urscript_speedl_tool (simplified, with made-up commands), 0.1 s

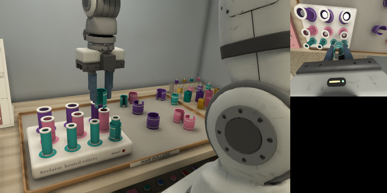R -102 206 540, -1 100 0, 78 1 63, 31. Camera 376, 2 35 94, 100 -7 0

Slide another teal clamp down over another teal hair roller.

speedl(in_tool([-0.052, -0.099, 0.045, 0.02, 0.00, -1.08]), a=5)
rq_move(206)
